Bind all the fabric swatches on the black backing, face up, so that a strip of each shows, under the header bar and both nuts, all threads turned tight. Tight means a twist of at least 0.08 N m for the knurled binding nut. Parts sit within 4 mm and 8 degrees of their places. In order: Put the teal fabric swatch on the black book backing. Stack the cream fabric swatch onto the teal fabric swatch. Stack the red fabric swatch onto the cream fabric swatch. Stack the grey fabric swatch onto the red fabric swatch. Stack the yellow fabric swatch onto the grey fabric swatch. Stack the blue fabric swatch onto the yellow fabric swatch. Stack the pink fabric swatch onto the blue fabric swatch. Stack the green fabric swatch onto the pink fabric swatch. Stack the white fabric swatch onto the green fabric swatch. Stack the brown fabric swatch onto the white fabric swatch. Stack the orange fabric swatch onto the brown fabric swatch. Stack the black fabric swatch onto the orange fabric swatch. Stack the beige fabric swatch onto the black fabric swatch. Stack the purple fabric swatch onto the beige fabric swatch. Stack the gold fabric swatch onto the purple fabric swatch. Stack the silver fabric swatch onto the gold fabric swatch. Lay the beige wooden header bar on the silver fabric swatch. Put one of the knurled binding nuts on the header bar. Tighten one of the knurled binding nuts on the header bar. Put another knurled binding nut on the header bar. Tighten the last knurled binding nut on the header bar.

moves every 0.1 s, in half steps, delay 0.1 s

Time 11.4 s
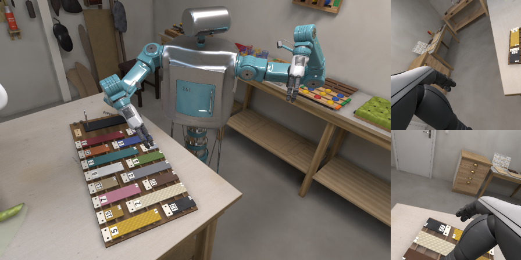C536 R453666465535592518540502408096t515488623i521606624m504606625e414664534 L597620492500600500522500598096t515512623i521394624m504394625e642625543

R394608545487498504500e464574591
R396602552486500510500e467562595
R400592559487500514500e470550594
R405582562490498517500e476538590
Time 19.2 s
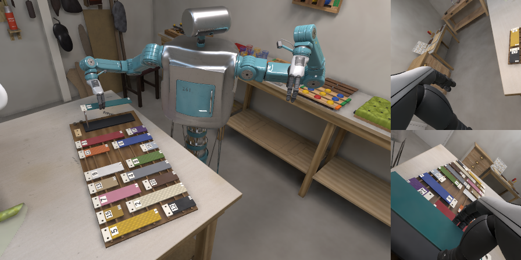C536 R379699576500600500548500412052t515512625i521579625m504579625e414670640 L597620492500600500522500598096t515512623i521394624m504394625e642625543

R500518500
R501510502
hold
hold
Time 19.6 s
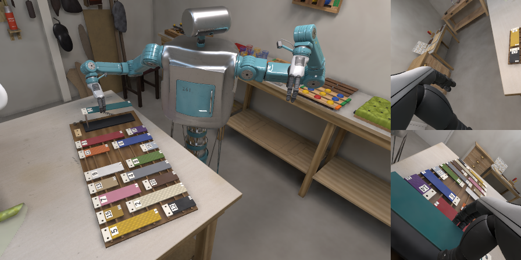C536 R379702576500600500548500412052t515512625i521579625m504579625e415670640 L597620492500600500522500598096t515512623i521394624m504394625e642625543

hold
R500514500
R500534500
R500552500
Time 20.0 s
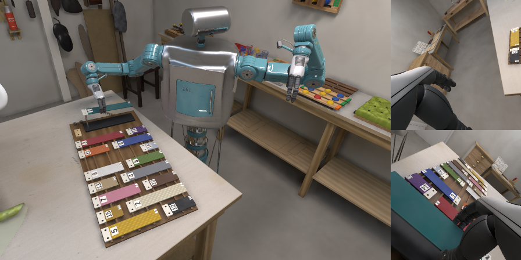C536 R379706576500600500548500412052t515512625i521579625m504579625e416671640 L597620492500600500522500598096t515512623i521394624m504394625e642625543

R500564500
R499568498
R500564500
R502550499
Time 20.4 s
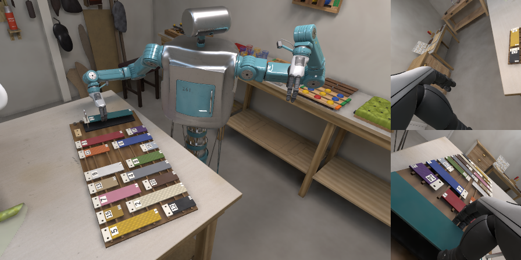C536 R379719576500600500548500412052t515512625i521579625m504579625e419675638 L597620492500600500522500598096t515512623i521394624m504394625e642625543

R502534499
R500516500
hold
R500500500
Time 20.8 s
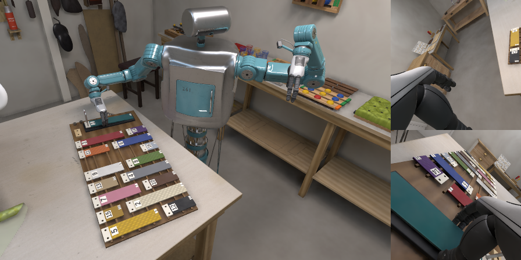C536 R379724576500600500548500412052t515512625i521579625m504579625e420676638 L597620492500600500522500598096t515512623i521394624m504394625e642625543

hold
Rt501521497i500486498m500492499
Rt500507500i500495500m500497500
R500498500t500499500i500501500m500501500
Rt500499500i500501500m500501500
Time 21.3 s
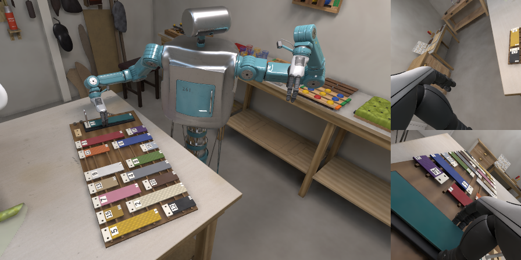C536 R379724576500600500548500412054t515510625i521580626m504580625e420676638 L597620492500600500522500598096t515512623i521394624m504394625e642625543

Rt500499500i500502500m500502500
Rt500498500i500502500m500502500
Rt500495500i500506500m500505500
Rt500495500i500507500m500507500
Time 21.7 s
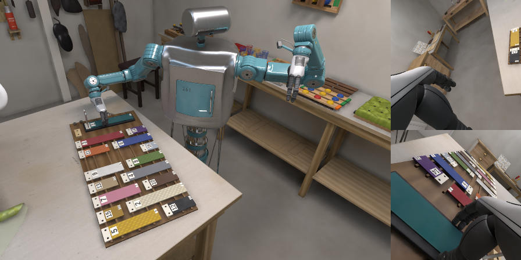C536 R379724576500600500548500412061t515508625i521584626m503583625e420676638 L597620492500600500522500598096t515512623i521394624m504394625e642625543

hold
hold
Rm501501500
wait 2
R500498500t500501500
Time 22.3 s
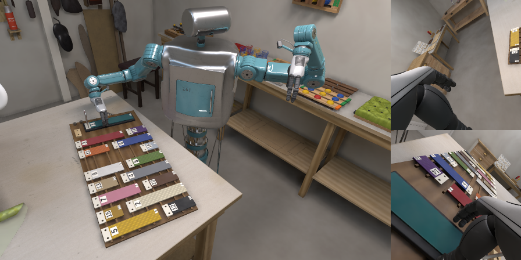C536 R379724576500600500548500412069t515504625i521589626m504589625e420676638 L597620492500600500522500598096t515512623i521394624m504394625e642625543

R499494498
R504482493
R512472482
R529476454
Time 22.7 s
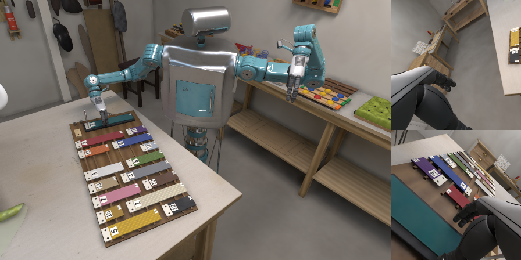C536 R380720574500600500548500412069t515505625i521589626m504589625e419676638 L597620492500600500522500598096t515512623i521394624m504394625e642625543

R545488425
R555494408
R558496405
R558498405
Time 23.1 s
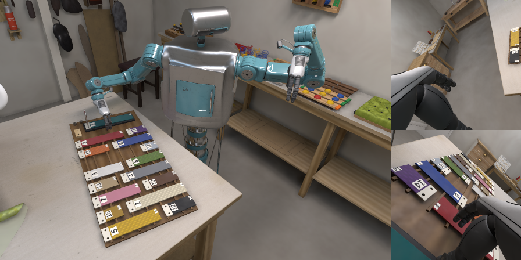C536 R391719556500600501548501412069t515505625i521589626m504589625e417679633 L597620492500600500522500598096t515512623i521394624m504394625e642625543

R560500404
R560498402
R560498402e481528435
R558498405e486528427
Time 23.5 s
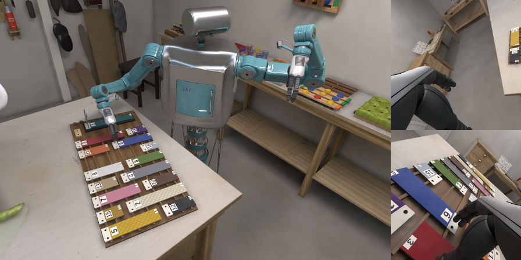C536 R404718536500600501548501412069t515505625i521589626m504589625e412684621 L597620492500600500522500598096t515512623i521394624m504394625e642625543

R558500405e488528422
R558500405e491526415
R558500403e497526409
R560498402e507524407
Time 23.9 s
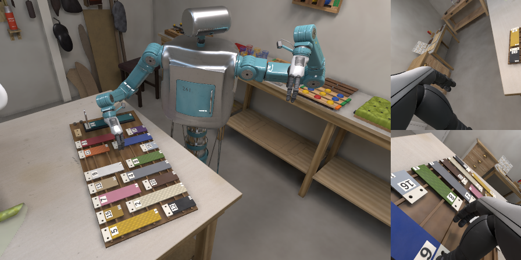C536 R418718513500600501548501412069t515505625i521589626m504589625e410690602 L597620492500600500522500598096t515512623i521394624m504394625e642625543

R560498404e515522404
R558500405e521518405
R558500405e529512404
R560498404e533506405
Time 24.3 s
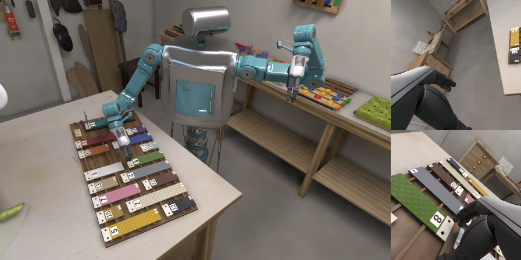C536 R429718495500600501548501412069t515505625i521589626m504589625e414694581 L597620492500600500522500598096t515512623i521394624m504394625e642625543

R560498404e536502407
R558500405e540496408
R558500405
R560498404
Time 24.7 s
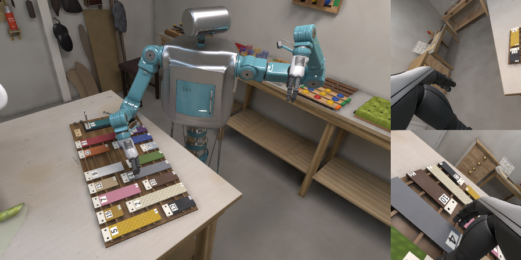C536 R444718472500600501548501412069t515505625i521589626m504589625e423693561 L597620492500600500522500598096t515512623i521394624m504394625e642625543

R560498404
R560500402e528460415
R558500405e511444416
R553502408e511436420
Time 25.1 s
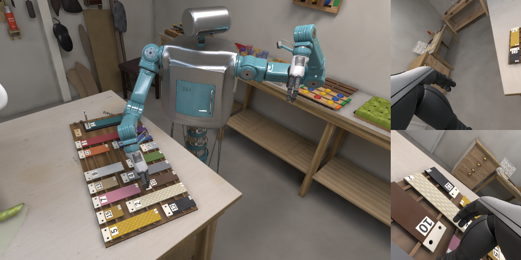C536 R457718452500600501548501412069t515505625i521589626m504589625e430684542 L597620492500600500522500598096t515512623i521394624m504394625e642625543

R547506418e529442427
R534518443
R520524467
R507520488
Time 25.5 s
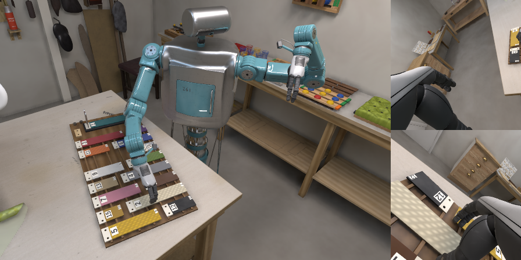C536 R463721441500600501548501412069t515505625i521589626m504589625e436675531 L597620492500600500522500598096t515512623i521394624m504394625e642625543

hold
R500502500
hold
R500502500t500501500i500498500m500497500
R500510500t500503500i500496500m500495500
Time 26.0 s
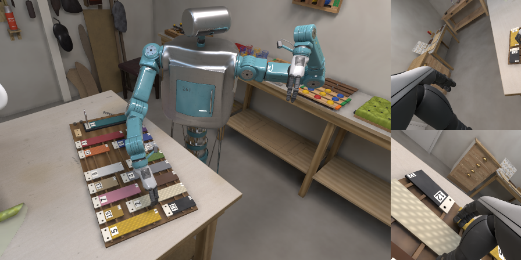C536 R463722441500600500548500412068t515505625i521588626m504588625e437675531 L597620492500600500522500598096t515512623i521394624m504394625e642625543

R500520500m500495500
R500524500t500503500i500496500m500495500
R500520500t500503500i500496500m500495500
Rt500503500i500496500m500495500
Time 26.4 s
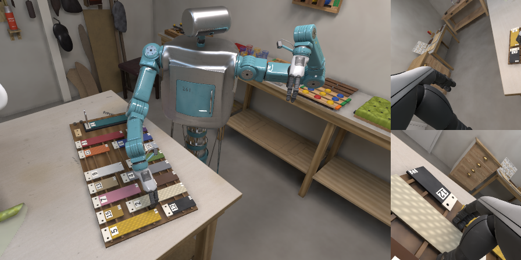C536 R463726441500600500548500412059t515508625i521583626m504582626e438675531 L597620492500600500522500598096t515512623i521394624m504394625e642625543

R500504500t500503500i500495500m500495500
Rt500499500i500495500m499500500
Ri500495500m500501500
Rt500505499i500497499m500498499
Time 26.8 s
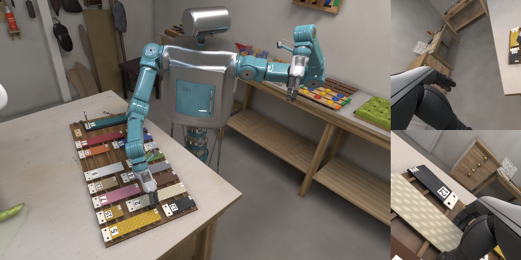C536 R463727441500600500548500412057t515508625i521579626m504580626e438675531 L597620492500600500522500598096t515512623i521394624m504394625e642625543

Rt501517499i500492499m500494499
Rt502527496i500486497m500491498
Rt502527496i500484497m500491498
Rt502528495i500482497m500489498
Rm500488498
R500498500i499482497
R500494500t501528495
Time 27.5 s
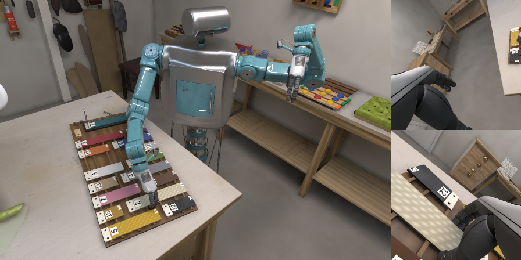C536 R463727441500600500548500412052t516511624i522578625m504578625e438675531 L597620492500600500522500598096t515512623i521394624m504394625e642625543

R499478502
R496462507
R482454530
R464456556
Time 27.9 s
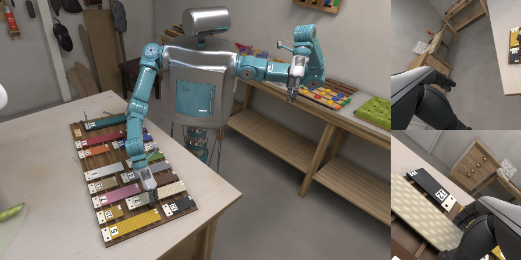C536 R462721442500600500548500412052t516511624i521578625m504578626e434677533 L597620492500600500522500598096t515512623i521394624m504394625e642625543

R451464578
R446474588
R443480591
R443480591
